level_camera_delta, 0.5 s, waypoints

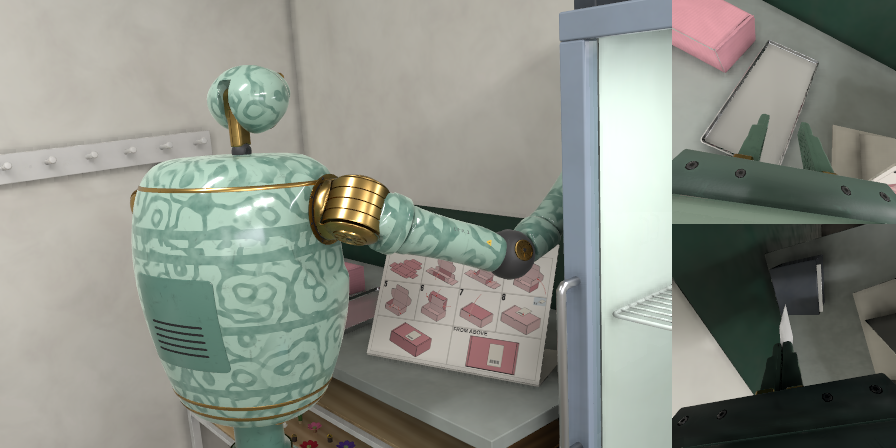R 544 374 1452, 24 87 43, -71 46 -53, 0. L -50 457 1698, 40 71 58, 82 0 -57, 38. Base. Camera 635, -2 20 98, 100 9 0

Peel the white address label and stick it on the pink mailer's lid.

R426407555527496472499 L500500500 B500500500
